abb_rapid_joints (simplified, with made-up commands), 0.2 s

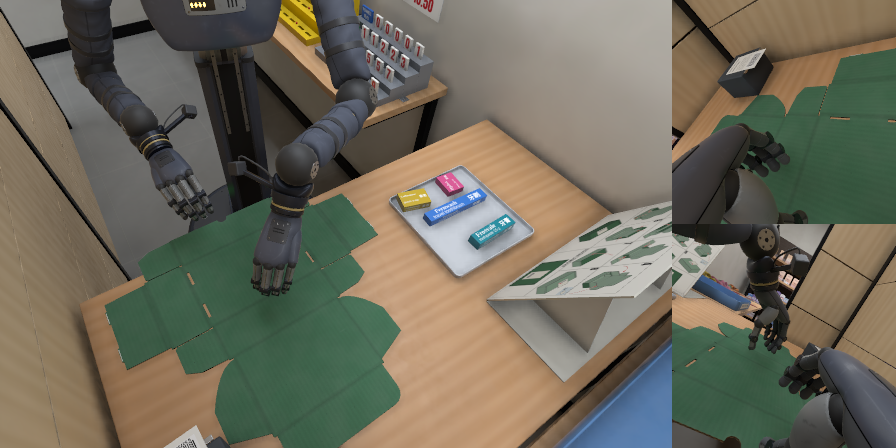R joints -24 18 -15 129 10 -31 11, 409 -107 70, 46 32 -83, 83 19 53, 57, tips 15 10 124, 21 83 125, 4 83 125, -13 83 122, -28 85 109. L joints 38 9 -41 82 29 -67 14, 598 -4 59, -3 -10 -99, -88 47 -2, 52, tips 15 -13 124, 21 -80 125, 4 -80 125, -12 -80 122, -28 -83 110. Torso joints 730. Base. Camera 1012 -13 734, -58 20 -79, 28 96 4
T_ROB_R: MoveAbsJ [-24.5,18.0,-15.1,129.4,9.8,-30.8,10.5], v10, fine, tool0;
T_ROB_R: g_MoveTo 57.2;
T_ROB_R: Set_thumb [14.9,10.5,124.2];
T_ROB_R: Set_index [20.9,82.5,125.1];
T_ROB_R: Set_middle [3.9,82.9,125.2];
T_ROB_R: Set_ring [-12.6,83.1,121.9];
T_ROB_R: Set_little [-27.7,85.2,109.0];
T_ROB_L: MoveAbsJ [38.1,9.5,-41.5,82.0,28.6,-67.2,14.5], v10, fine, tool0;
T_ROB_L: g_MoveTo 52.2;
T_ROB_L: Set_thumb [14.8,-13.0,124.2];
T_ROB_L: Set_index [21.0,-80.3,125.5];
T_ROB_L: Set_middle [4.1,-80.1,125.2];
T_ROB_L: Set_ring [-12.5,-80.4,121.7];
T_ROB_L: Set_little [-27.9,-82.5,109.6];
Set_torso [730.5];
Set_base [0.0,0.0,0.0];

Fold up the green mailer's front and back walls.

T_ROB_R: MoveAbsJ [-24.8,18.1,-15.1,129.7,9.7,-30.7,10.5], v40, fine, tool0;
T_ROB_R: g_MoveTo 57.4;
T_ROB_R: Set_thumb [15.2,9.8,124.2];
T_ROB_R: Set_index [20.9,82.5,125.0];
T_ROB_R: Set_middle [4.0,83.0,125.2];
T_ROB_R: Set_ring [-12.5,83.3,121.9];
T_ROB_R: Set_little [-27.6,85.0,109.2];
T_ROB_L: MoveAbsJ [38.0,9.6,-41.5,82.6,28.5,-67.5,14.7], v40, fine, tool0;
T_ROB_L: g_MoveTo 52.7;
T_ROB_L: Set_thumb [14.7,-13.2,124.2];
T_ROB_L: Set_index [20.9,-80.5,125.5];
T_ROB_L: Set_middle [4.1,-80.5,125.1];
T_ROB_L: Set_ring [-12.5,-80.5,121.7];
T_ROB_L: Set_little [-27.6,-82.2,109.4];
Set_base [1.5,0.0,0.0];
